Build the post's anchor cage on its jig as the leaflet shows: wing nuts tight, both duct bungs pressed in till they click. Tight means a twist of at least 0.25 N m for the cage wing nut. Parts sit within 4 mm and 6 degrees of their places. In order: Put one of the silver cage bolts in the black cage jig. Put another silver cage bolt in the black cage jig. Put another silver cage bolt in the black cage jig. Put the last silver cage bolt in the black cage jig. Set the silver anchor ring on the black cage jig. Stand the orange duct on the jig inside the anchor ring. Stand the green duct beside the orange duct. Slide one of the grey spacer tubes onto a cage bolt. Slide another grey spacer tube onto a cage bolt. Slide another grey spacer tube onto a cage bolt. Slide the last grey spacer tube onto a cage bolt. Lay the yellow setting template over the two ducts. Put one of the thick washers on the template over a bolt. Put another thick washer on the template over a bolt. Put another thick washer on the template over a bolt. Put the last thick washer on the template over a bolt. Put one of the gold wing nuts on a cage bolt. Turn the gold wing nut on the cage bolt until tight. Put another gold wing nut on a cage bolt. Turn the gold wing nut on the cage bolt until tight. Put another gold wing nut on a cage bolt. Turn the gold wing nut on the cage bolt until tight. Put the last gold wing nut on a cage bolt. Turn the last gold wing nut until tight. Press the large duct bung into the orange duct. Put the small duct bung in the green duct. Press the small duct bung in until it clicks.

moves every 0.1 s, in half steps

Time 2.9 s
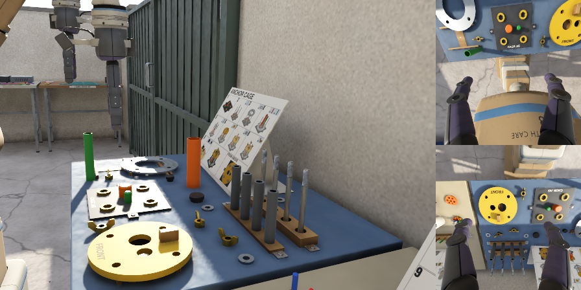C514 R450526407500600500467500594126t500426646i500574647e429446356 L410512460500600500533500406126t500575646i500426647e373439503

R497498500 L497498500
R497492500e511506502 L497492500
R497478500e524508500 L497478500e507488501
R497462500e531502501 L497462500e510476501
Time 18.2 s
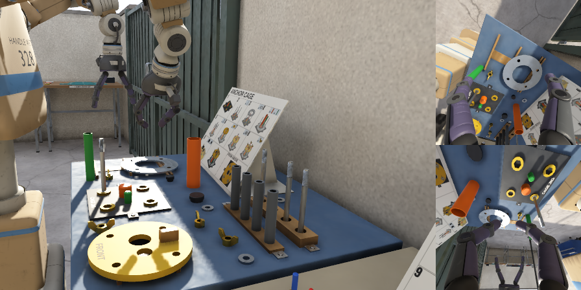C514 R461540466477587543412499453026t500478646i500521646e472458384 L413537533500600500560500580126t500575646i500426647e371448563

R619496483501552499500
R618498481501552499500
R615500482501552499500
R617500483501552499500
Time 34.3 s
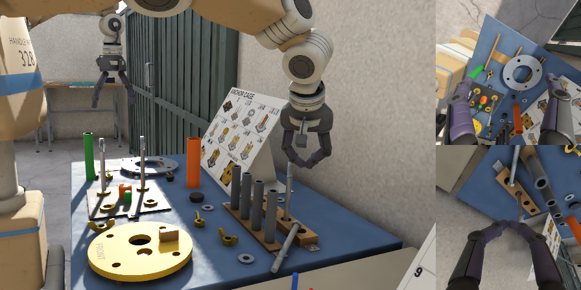C514 R541546421516586548405500532000t500493647i500506647e476471366 L413537533500600500560500580126t500575646i500426647e371448563

R477440501499490501500t500511495i500484492
R489480501t500504499i500495498
Rt500503499
Rt500503498i500496498
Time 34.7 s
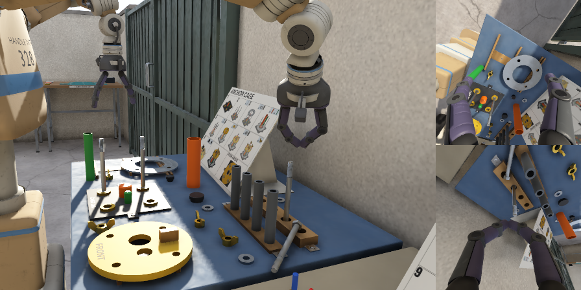C514 R539539421514587548404500528000t500493646i500506646e475466366 L413537533500600500560500580126t500575646i500426647e371448563

Rt500503498
R496496499
R496494499t500502498i500496498
R496486499t500497499i500502499
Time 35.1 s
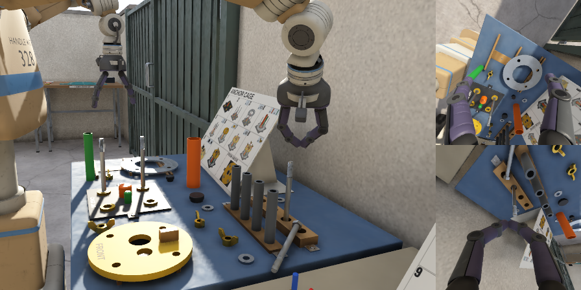C514 R539539421514587548404500528000t500493646i500506646e475466366 L413537533500600500560500580126t500575646i500426647e371448563

R496478499t500489500i500511500
R496474499t500486501i500516501
R497476500t500488501i500514501
R497484500t500494500
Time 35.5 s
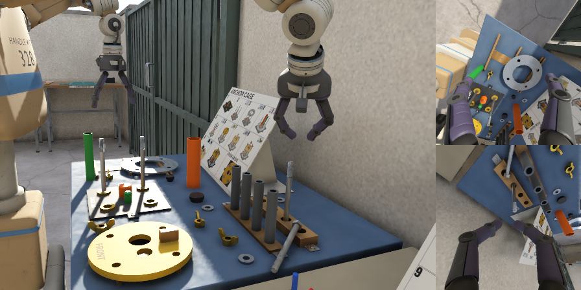C514 R539534421514587548404500528023t500479646i500519647e475464366 L413537533500600500560500580126t500575646i500426647e371448563

hold
Ri500501500
Rt500501500
Ri500499500
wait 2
R496500496
R489514482500502500500t500501500
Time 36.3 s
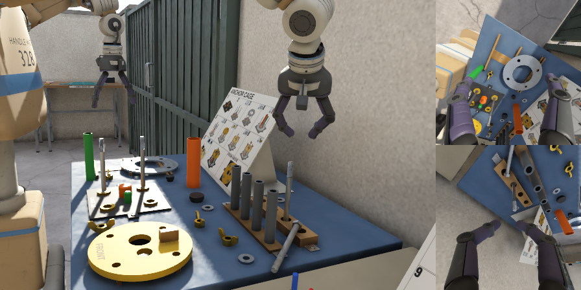C514 R539534421514587548404500528026t500478646i500521647e474464366 L413537533500600500560500580126t500575646i500426647e371448563

R481532462500504500500
R472554441499508499500
R466570427497510500500
R464582423499512501500
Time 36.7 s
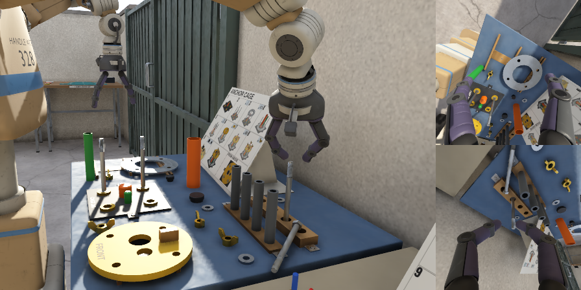C514 R534545410516587546406500533025t500479646i500521647e473468352 L413537533500600500560500580126t500575646i500426647e371448563

R464592426499514501500
R471596439497512500500
R476592455499510499500
R486572474500508500500
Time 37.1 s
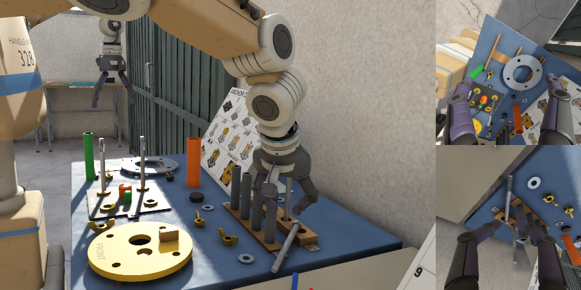C514 R528566397520588543409500542025t500479646i500521647e470479341 L413537533500600500560500580126t500575646i500426647e371449563

R492544491
R494524498500502500500
R496508499
hold
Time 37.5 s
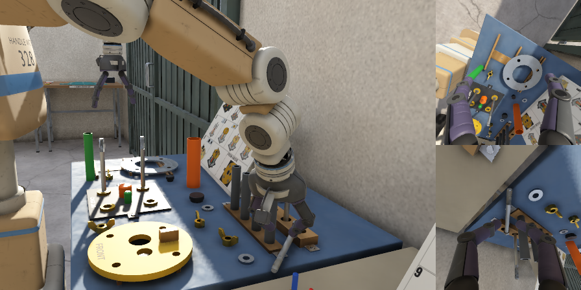C514 R527573395521588543410500544025t500479646i500521647e470482340 L413537533500600500560500580126t500575646i500426647e371448563

hold
R497518503492504503500
R497540503488506505500
R499552501489504504500
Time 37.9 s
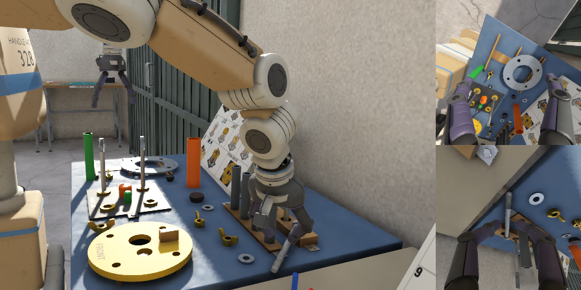C514 R527577395520590539411500546025t500479646i500521647e471484344 L413537533500600500560500580126t500575646i500426647e371448563

R497554500
R496542499
R496524499
R497512500
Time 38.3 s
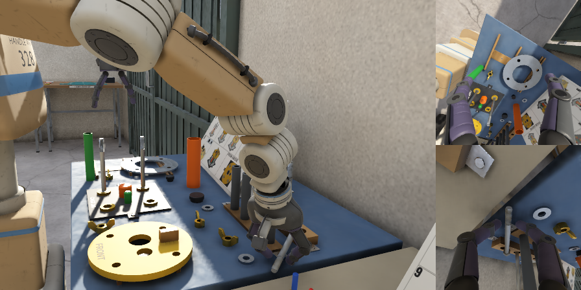C514 R527587395519591536411500546025t500479646i500521647e472490348 L413537533500600500560500580126t500575646i500426647e371448563

hold
hold
R497498500
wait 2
Rt500504500i500495500
hold
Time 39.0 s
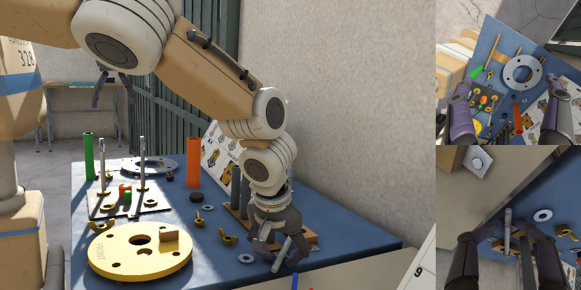C514 R527588395519591536411500546023t500480646i500520647e472490348 L413537533500600500560500580126t500575646i500426647e371448563

Rt500504500
Rt500504500i500495500
Rt500504500i500495500
Rt500504500i500495500
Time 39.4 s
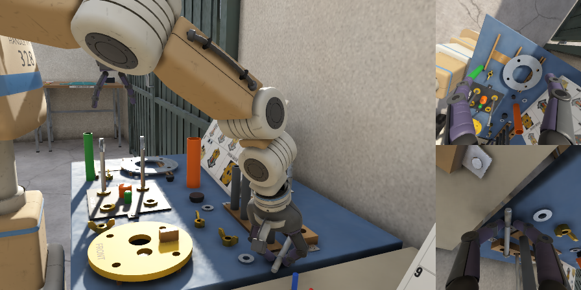C514 R527588395519591536411500546013t500485646i500515647e472490348 L413537533500600500560500580126t500575646i500426647e371448563

Rt500504500i500495500
Rt500499500i500495500
Rt500501500i500498499
Rt500508496i500487494
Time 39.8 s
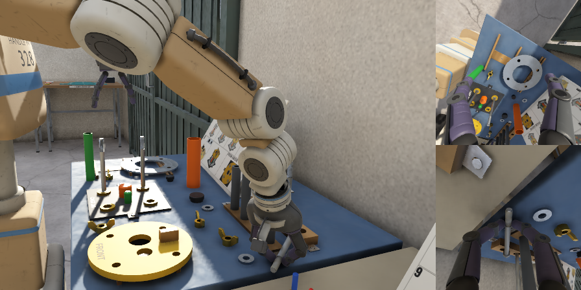C514 R527588395519591536411500546010t500486646i500513647e472490348 L413537533500600500560500580126t500575646i500426647e371448563

Rt500517492i500477488
Rt500522489i500471484
Rt500515493i500479490
Rt500509496i500488495
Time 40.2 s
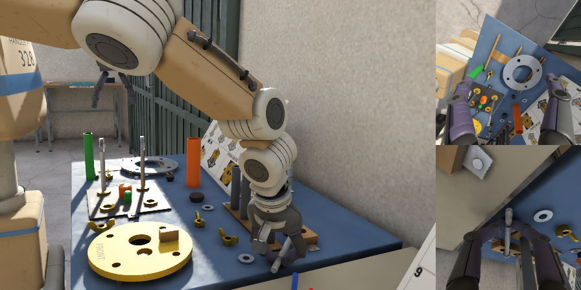C514 R527588395519591536411501546005t500489645i500511646e472490348 L413537533500600500560500580126t500575646i500426647e371448563

hold
hold
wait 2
R497494500
R497486500
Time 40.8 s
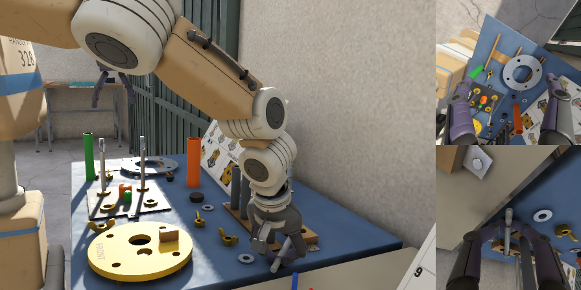C514 R527588395519591536411501546006t500488645i500511646e472490348 L413537533500600500560500580126t500575646i500426647e371448563

R497476500
R497470500
R497466500
R499458499t500511495i500484493
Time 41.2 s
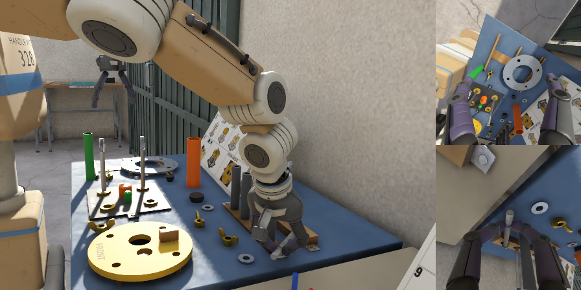C514 R527582395519591536411501546006t500489645i500511646e472487346 L413537533500600500560500580126t500575646i500426647e371448563

R497450500t500513494i500481491
R497446500t500515493i500478489
R499444499t500517492i500475487
R497444500t500519490i500473485
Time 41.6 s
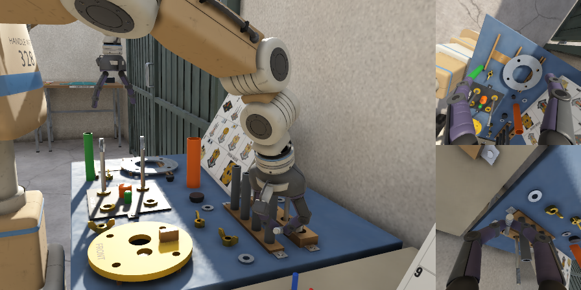C514 R527571395520591536411501546005t500489645i500511646e471481343 L413537533500600500560500580126t500575646i500426647e371448563

R497444500t500519490i500472484
R499444501t500519490
R499444501t500519490i500472484
R497444500
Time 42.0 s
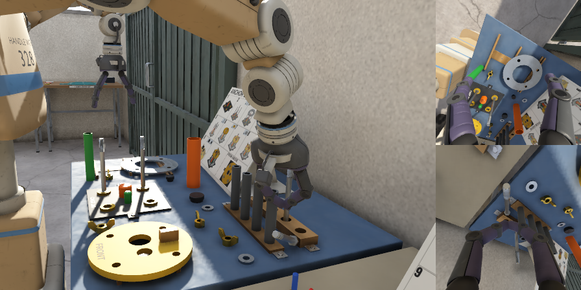C514 R527560395520591536411501546000t500494643i500505643e470476341 L413537533500600500560500580126t500575646i500426647e371448563

R497448500i500477487
R497454500
R497462500t500498503i500501503
R497476500
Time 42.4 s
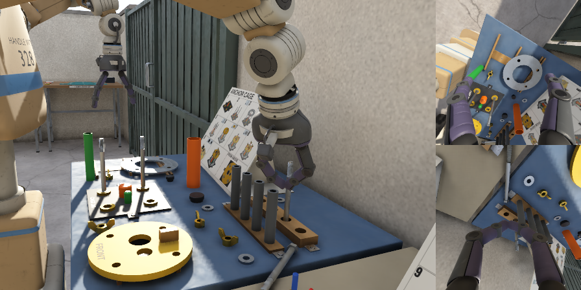C514 R527551395520591536411501546000t500493645i500506646e469471340 L413537533500600500560500580126t500575646i500426647e371448563

R497488500t500500502i500499502
Rt500502500i500499500
Rt500509496i500487494
R497498500t500517491i500475486
Rt500512494i500481490
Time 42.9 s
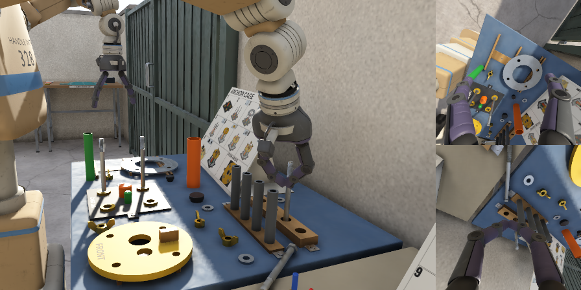C514 R527550395519591536411501546000t500494645i500505646e469471340 L413537533500600500560500580126t500575646i500426647e371448563

R497496500t500507497i500488494
R497486500t500502498i500494496
R497478500t500492499i500506499
R497474500t500485500i500516500
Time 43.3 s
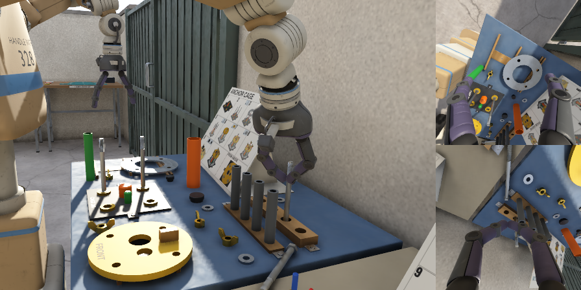C514 R527548395519591536411501546001t500489645i500507645e469470340 L413537533500600500560500580126t500575646i500426647e371448563

R497474500t500486501i500516502
R497482500
Ri500505501
hold
Rt500501500
Rt500501500
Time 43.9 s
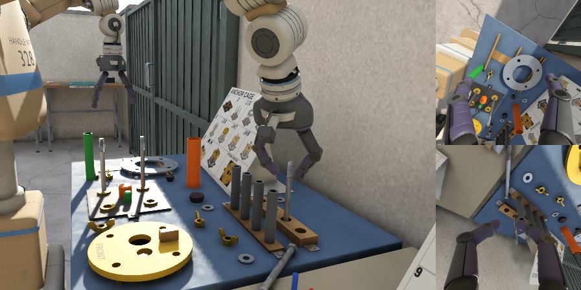C514 R527545395519591536411501546026t500478646i500521647e468468340 L413537533500600500560500580126t500575646i500426647e371448563

Ri500499499
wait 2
Rt500498501i500502501
Rt500487504i500514504
Rt500470505i500533505
Rt500456500i500545500
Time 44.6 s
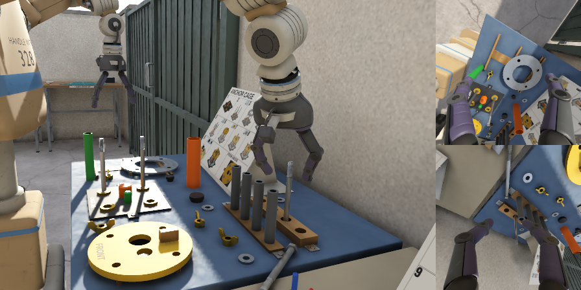C514 R527545395519591536411501546067t500457651i500541651e468468340 L413537533500600500560500580126t500575646i500426647e371448563

Rt500460496i500540496
Rt500476495
hold
hold
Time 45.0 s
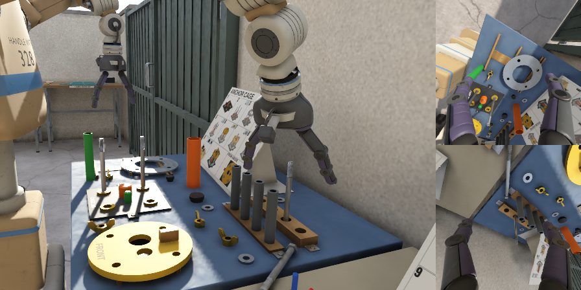C514 R527545395519591536411501546126t500426646i500573647e468468340 L413537533500600500560500580126t500575646i500426647e371448563

hold
hold
R491514486499500501500t500511500i500489500
R486536474495502503500t500513500i500488500
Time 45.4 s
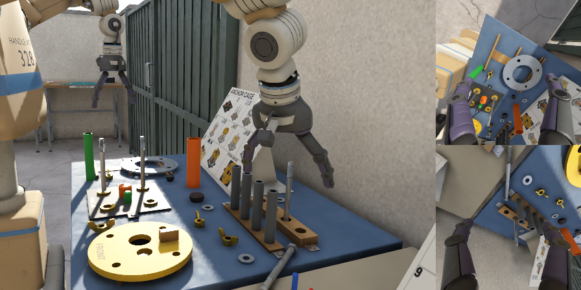C514 R527548393519592535411500546119t500432647i500567647e468469340 L413537533500600500560500580126t500575646i500426647e371448563

R482566466492504503500t500511500i500489500
R481588462490504505500t500508499i500490499
R479600460489504506500t500506500i500489500
R482596463489504506500t500506500i500489500
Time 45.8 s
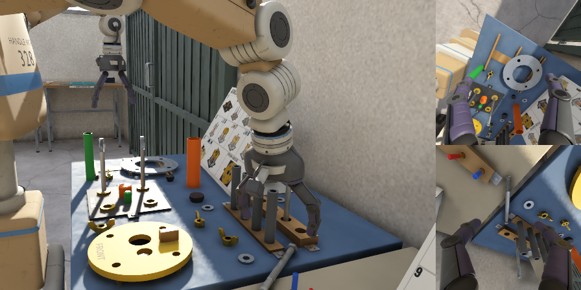C514 R523568385515595528413500549094t500443646i500554647e469476339 L413537533500600500560500580126t500575646i500426647e371448563

R486572474492504503500t500506500i500488499
R489546482496502502500t500507500i500488495
R494522492t500507500i500488490
Rt500508500i500487486
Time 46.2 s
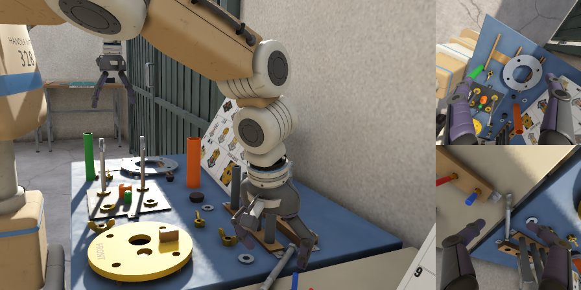C514 R522577382514596525413500550070t500451646i500538640e469482340 L413537533500600500560500580126t500575646i500426647e371448563

R497498500499500499500t500508497i500489489
Rt500508493i500490493
Rt500508490i500490497
Rt500512487i500494499
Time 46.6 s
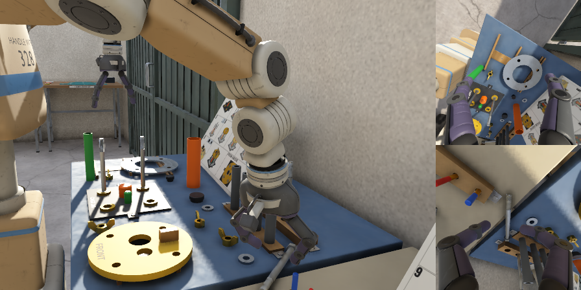C514 R522577382514596524413500550046t500462638i500525631e469482340 L413537533500600500560500580126t500575646i500426647e371448563

Rt500511490i500495500
Rt500508494i500495500
Rt500505498
Rt500505500
